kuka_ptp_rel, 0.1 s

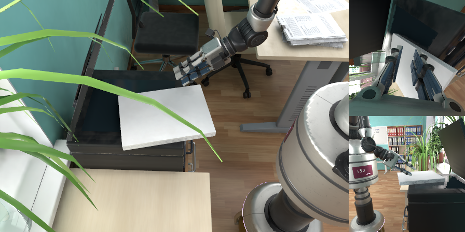R joints 4 48 121 -69 -52 -78, 530 156 398, 44 71 -55, -29 -48 -83, 28. Torso joints 162. Camera 55 637 1061, 44 -41 -80, -68 -73 0

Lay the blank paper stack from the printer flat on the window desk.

PTP_REL {A1 3.74, A2 2.98, A3 2.48, A4 -1.09, A5 -5.80, A6 -5.75}
GRIP(40.9)
